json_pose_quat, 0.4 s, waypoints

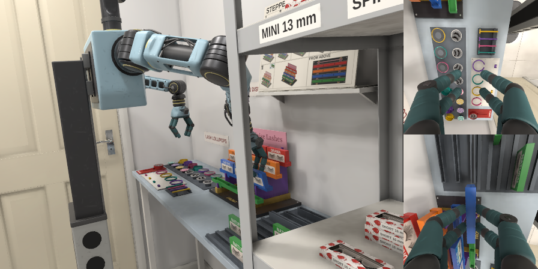R 415 -239 165, 20 0 -98, -98 1 -20, 11, tips 19 -13 131, 19 14 131, -19 14 130, -19 -13 130. L 368 294 245, 1 0 -100, -100 -1 -1, 32, tips 19 24 131, 19 -24 132, -19 -25 132, -19 24 131. Base. Camera -145 -1118 451, 39 91 -14, 91 -41 -9
{"right": {"position": [0.415, -0.239, 0.165], "rotation": [0.072, -0.701, 0.706, -0.073], "gripper": 0.011, "thumb": [0.019, -0.013, 0.131], "index": [0.019, 0.014, 0.131], "middle": [-0.019, 0.014, 0.130], "ring": [-0.019, -0.013, 0.130]}, "left": {"position": [0.368, 0.294, 0.245], "rotation": [0.003, -0.709, 0.705, -0.002], "gripper": 0.032, "thumb": [0.019, 0.024, 0.131], "index": [0.019, -0.024, 0.132], "middle": [-0.019, -0.025, 0.132], "ring": [-0.019, 0.024, 0.131]}, "base": [0.000, 0.000, 0.000]}

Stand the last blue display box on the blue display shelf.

{"right": {"position": [0.464, -0.171, 0.159], "rotation": [0.083, -0.700, 0.705, -0.083], "gripper": 0.000, "thumb": [0.019, -0.003, 0.127], "index": [0.019, -0.002, 0.124], "middle": [-0.019, -0.001, 0.124], "ring": [-0.019, 0.001, 0.124]}, "left": {"position": [0.369, 0.294, 0.244], "middle": [-0.019, -0.024, 0.132]}}
